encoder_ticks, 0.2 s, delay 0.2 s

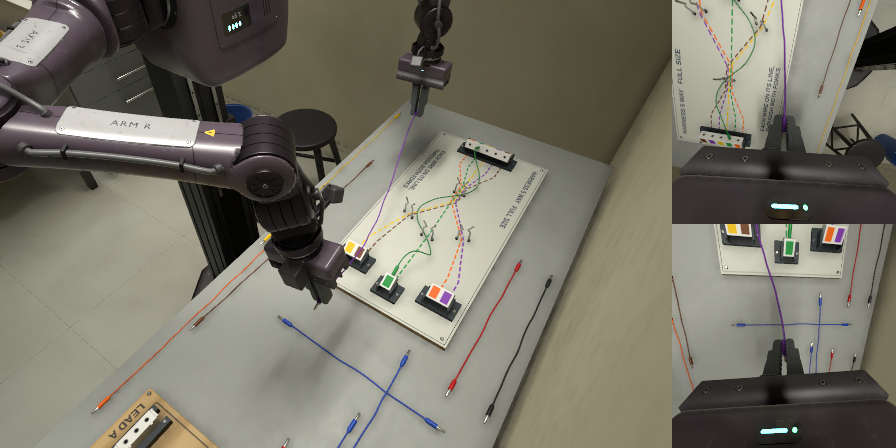R joints 90 63 -101 105 -68 -5 36, 488 -275 186, 16 11 -98, 98 8 17, 6. L joints 95 73 -107 124 -74 -3 55, 371 273 187, 1 -9 -100, -100 -10 0, 6. Torso joints 825. Base. Camera 735 -578 772, -39 55 -74, 82 57 -1
3069,2767,897,3246,1276,1997,2457,6,3125,2878,829,3457,1204,2010,2678,6,825,0,0,2048

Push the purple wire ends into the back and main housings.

3046,2608,922,3119,1319,1992,2466,0,3129,2942,832,3361,1210,2048,2552,0,827,0,0,2048
